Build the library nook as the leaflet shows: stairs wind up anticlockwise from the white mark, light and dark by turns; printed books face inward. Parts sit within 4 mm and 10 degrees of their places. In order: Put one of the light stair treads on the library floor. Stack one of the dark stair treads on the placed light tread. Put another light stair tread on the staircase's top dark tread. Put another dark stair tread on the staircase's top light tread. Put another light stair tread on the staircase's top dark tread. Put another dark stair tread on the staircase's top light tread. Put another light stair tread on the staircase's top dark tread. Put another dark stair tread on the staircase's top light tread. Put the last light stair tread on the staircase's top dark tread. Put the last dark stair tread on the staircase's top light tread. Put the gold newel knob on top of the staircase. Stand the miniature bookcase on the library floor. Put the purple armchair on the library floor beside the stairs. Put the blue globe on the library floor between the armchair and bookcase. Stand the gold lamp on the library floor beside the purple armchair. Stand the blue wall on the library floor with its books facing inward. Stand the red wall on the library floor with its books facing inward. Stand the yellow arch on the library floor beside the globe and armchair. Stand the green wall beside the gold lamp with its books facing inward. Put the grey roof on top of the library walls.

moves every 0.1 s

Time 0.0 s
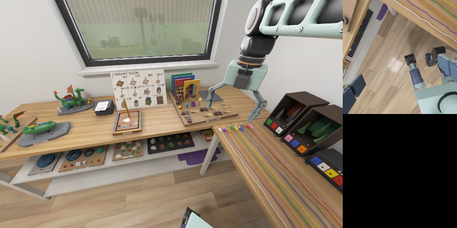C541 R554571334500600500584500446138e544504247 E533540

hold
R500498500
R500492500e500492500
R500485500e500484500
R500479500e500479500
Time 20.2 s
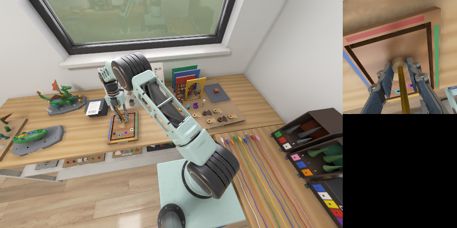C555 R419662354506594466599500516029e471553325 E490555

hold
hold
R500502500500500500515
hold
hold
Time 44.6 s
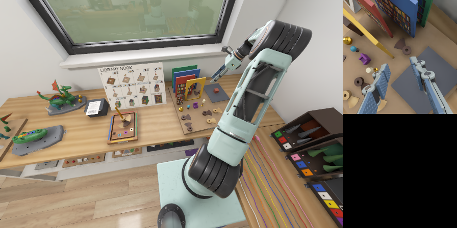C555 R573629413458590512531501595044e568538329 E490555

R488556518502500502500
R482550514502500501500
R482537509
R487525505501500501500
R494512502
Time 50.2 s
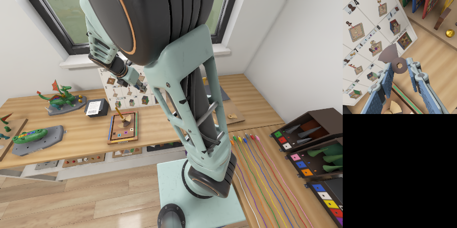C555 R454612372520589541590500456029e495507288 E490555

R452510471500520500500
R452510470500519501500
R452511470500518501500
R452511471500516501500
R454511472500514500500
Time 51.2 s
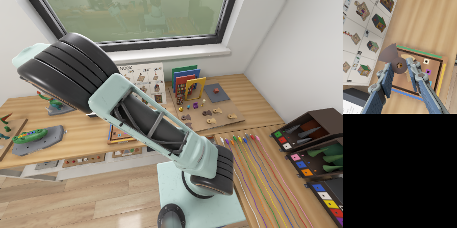C555 R417620350535589529564500423029e464529288 E490555

hold
hold
hold
R500502501
R500506501500501500500
R501510500
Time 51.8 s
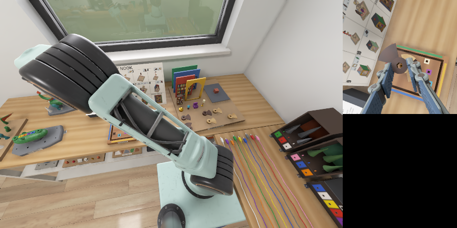C555 R417622351535589529563500423029e464529288 E490555

R501518500
R500527500
R499536501
R500540500
R500539500
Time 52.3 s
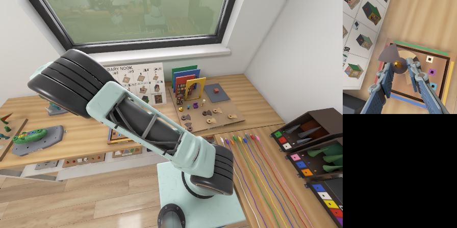C555 R418639351536589529563500422029e459535290 E490555

R500537500
R500530500
R500521500
R500511500
R500505500
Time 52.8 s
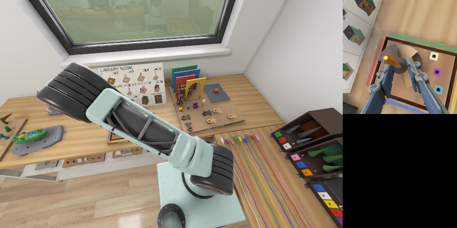C555 R418651351536589529563500423029e455542291 E490555

hold
hold
R500500500500500500515
hold
hold
hold
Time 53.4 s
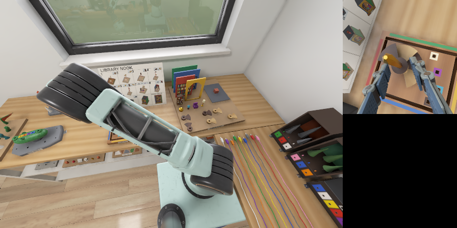C555 R418651351536589529563500423044e455542291 E490555

hold
hold
R501488501
R505476504
R521470513499499501500
R538473524498499502500
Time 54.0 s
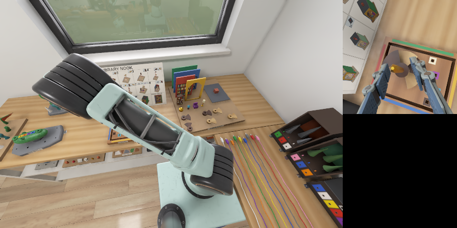C555 R421643353535589529564500423044e460535291 E490555

R550478529497500503500
R556482529497500503500
R560486527497500503500
R561490525497499503500
R562493522496499504500
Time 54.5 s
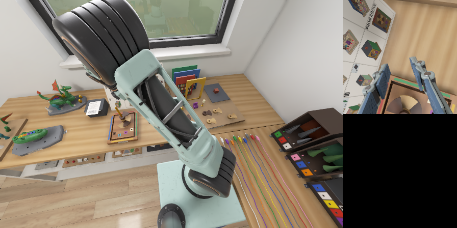C555 R451634368529593525565500424044e479519297 E490555

R562495520496499504500
R563496518496499504500
R563498515496499504500
R565499513496500504500
R565500511496500504500
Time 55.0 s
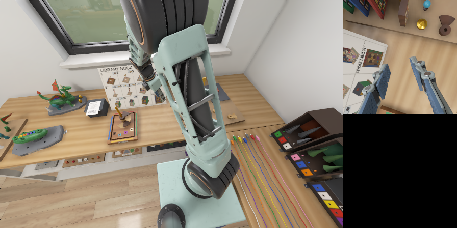C555 R486632377520596518566500425044e499511301 E490555

R566502509496499504500
R565503507495499504500
R566504505495499504500
R565505504496499505500
R565506501496499504500
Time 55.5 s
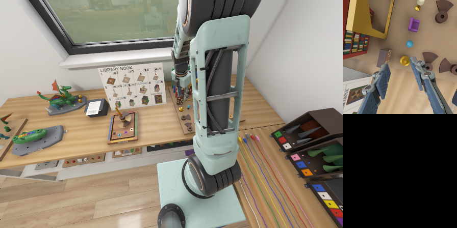C555 R522634381511599510567500426044e517508306 E490555

R565508499496499504500
R565510497496499504500
R565511494496499503500
R564514491497499503500
R562516490498499503500
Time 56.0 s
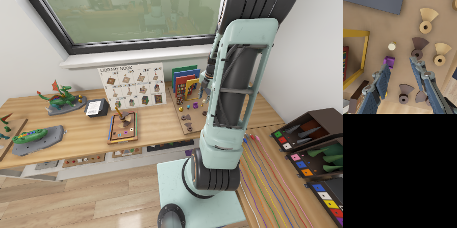C555 R557640379503600503569500427044e534512314 E490555

R558520489498499502500
R549523489498499501500
R532523491498500501500
R518519494
R507511497
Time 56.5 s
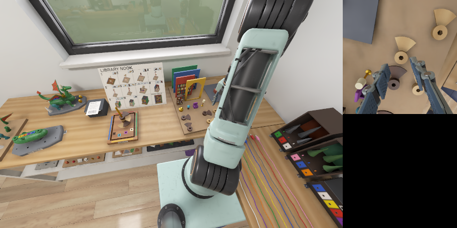C555 R579651374499600500569500428044e547519320 E490555

hold
R499500500
hold
R500501500
R500507500500499500500
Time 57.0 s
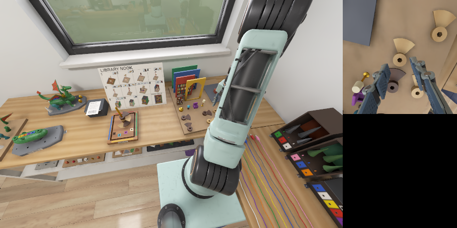C555 R579652373500600500569500428044e548519321 E490555

R499515500
R499519500
R500518500
R500515500
R500512500
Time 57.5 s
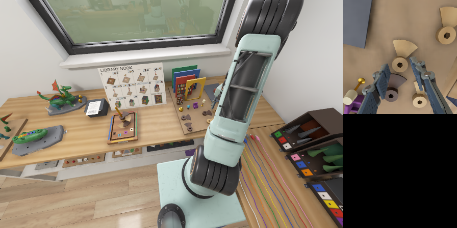C555 R579661373500600500570500428044e550524325 E490555

hold
hold
R500500500
R500500500500500500476
hold
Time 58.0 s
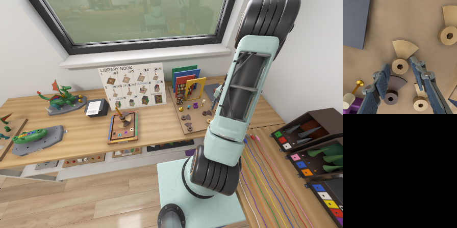C555 R579662374500600500570500428042e550525326 E490555

hold
hold
hold
hold
hold
hold
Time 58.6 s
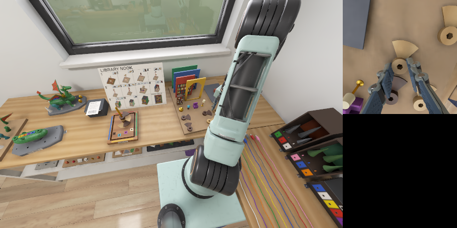C555 R579662374500600500570500428029e550525326 E490555

R497490499500498500500
R491479499500497500500
R476471497500493500500
R461470495499489500500
R451471494499486500500
